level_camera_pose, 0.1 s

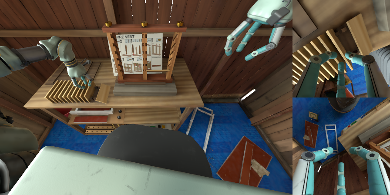R 331 175 337, 1 100 0, -44 1 90, 49, tips 0 -33 147, 28 16 147, -28 16 147. L -394 456 455, 0 100 0, 100 0 3, 25, tips 0 21 147, 18 -11 147, -18 -10 147. Base. Camera 561, 0 80 61, 100 0 0
R583544334501600500456501590049t500500500i500500500m500500500 L402614364500600500600500503025t500500500i500500500m500500500 B500500500

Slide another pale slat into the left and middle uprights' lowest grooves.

R583544334500600500456501590049t500499500i500499500m500499500 L402617364
